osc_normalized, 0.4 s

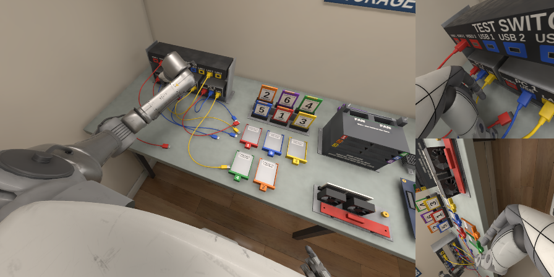R 230 -224 89, 62 71 32, 49 -4 -87, 9, tips 16 33 135, 16 68 135, 7 47 80, -11 44 71. L 707 452 60, 9 -5 -99, -42 -91 1, 38, tips 12 -13 134, 16 -87 135, 7 -47 80, -11 -43 72. Base. Head 22 55. Camera 119 28 636, 53 22 -82, 38 -93 0

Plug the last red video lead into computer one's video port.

[0.000, 0.000, 0.000, 0.000, 0.000, 0.000, 0.83, 0.000, 0.000, 0.000, 0.000, 0.000, 0.000, 0.000, 0.000, 0.000, 0.000, 0.000, 0.000, 0.001, -0.003, -0.053, 0.000, 0.000, 0.000, 0.54, 0.010, -0.056, 0.000, 0.000, 0.035, 0.000, 0.000, 0.000, 0.000, 0.000, 0.000, 0.000, 0.000, 0.000, 0.000, 0.000, 0.000]
